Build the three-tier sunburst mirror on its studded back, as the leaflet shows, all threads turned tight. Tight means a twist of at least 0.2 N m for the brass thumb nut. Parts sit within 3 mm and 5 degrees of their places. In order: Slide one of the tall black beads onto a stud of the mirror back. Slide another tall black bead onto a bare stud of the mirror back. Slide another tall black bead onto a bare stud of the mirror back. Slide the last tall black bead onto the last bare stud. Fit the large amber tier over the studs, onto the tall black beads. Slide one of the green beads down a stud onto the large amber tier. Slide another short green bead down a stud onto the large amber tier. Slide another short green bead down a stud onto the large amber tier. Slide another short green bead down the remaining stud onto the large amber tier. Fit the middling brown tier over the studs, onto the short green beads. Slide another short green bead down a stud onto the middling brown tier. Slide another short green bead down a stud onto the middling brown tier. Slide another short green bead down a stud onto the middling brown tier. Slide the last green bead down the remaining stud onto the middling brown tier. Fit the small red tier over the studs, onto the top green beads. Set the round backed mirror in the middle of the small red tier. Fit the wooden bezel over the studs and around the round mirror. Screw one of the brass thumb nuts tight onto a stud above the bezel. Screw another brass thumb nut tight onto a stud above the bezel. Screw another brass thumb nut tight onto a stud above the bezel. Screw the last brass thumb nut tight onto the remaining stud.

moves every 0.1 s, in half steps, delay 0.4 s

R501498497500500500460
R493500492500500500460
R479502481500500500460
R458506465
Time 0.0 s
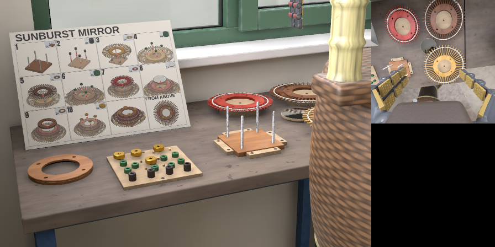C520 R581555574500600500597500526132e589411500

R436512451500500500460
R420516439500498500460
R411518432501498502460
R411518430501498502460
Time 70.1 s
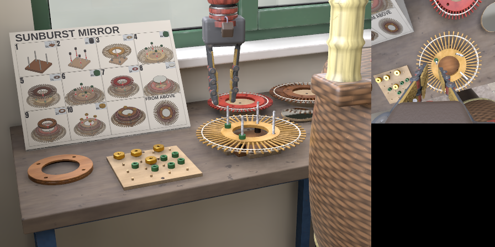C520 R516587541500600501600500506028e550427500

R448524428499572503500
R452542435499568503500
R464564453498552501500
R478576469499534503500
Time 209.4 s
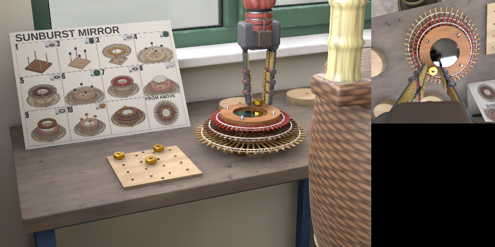C520 R538592554500600500402500479033e561430511

R502498499500588500500
R502498499502610499500
R502496499502614499500
R502496499501614502500
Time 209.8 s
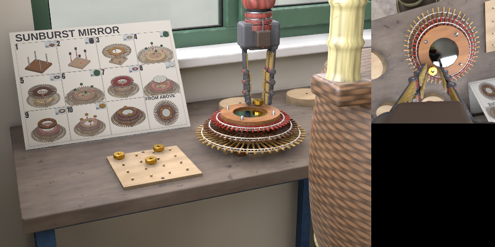C520 R538592554500600500401500487033e561430510

R502496499501614502500
R502496499500614500500
R502496499500614500500
R500496500501614502500
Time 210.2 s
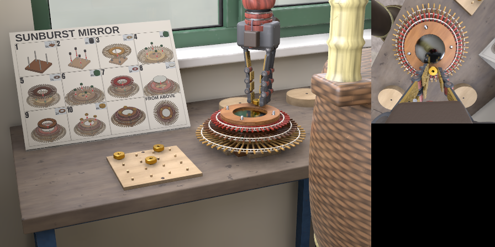C520 R538592554500600500414500552023e561430510

R500496500501614502500
R500496500500614500500
R500496500500614500500
R500496500501614502500
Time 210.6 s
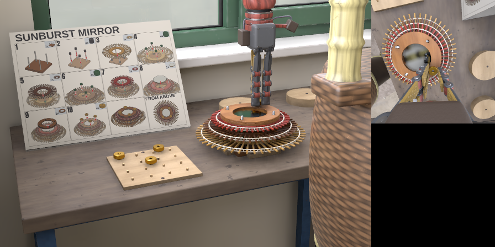C520 R538592554500600500489500599023e561430510

R500496500503614501500
R501496502503614501500
R501496502503614501500
R501496502500616500500
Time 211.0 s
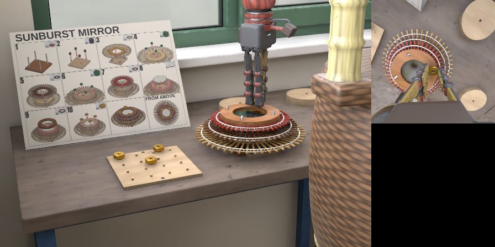C520 R538592554500600499565500576023e561430511

R501496502500616500500
R501496502503614501500
R503496501503610501500
R503496501503586501500
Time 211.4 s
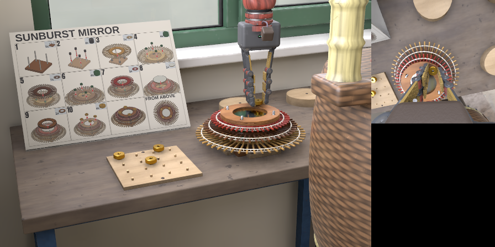C520 R538592553500600500600500505023e561430510

R502496499500492500500
hold
hold
hold
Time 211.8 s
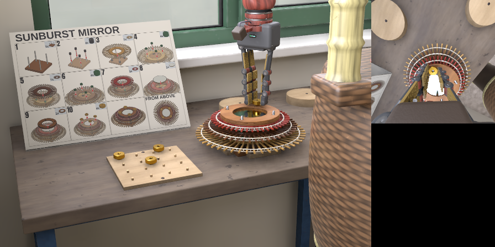C520 R538592553500600500574500433023e561430510

hold
R502496499500508500500
R502496499500520500500
R502496499500528500500
R502496499500492500500
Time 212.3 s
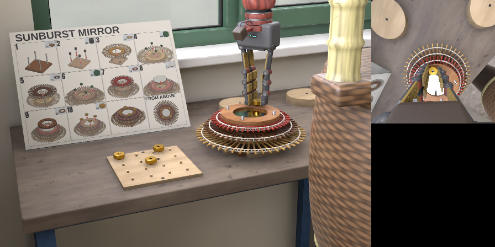C520 R538592553500600500581500441023e561430510

hold
hold
hold
hold
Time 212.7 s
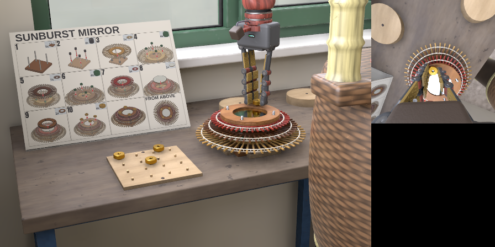C520 R538592553500600499574499433023e561430511

R502496499500500500515
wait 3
R503498497
hold
hold
